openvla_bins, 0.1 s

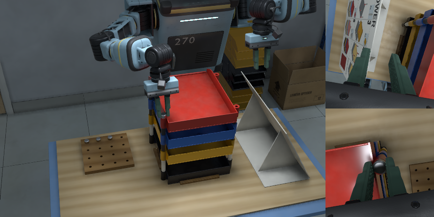R 2 16 1475, 7 92 38, -96 17 -22, 19. L 366 -161 1572, 7 92 39, -97 15 -18, 30. Base. Camera 1240, 0 -80 -60

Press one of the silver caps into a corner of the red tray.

128 126 127 128 128 128 0 128 128 128 128 128 128 69 128 128 128
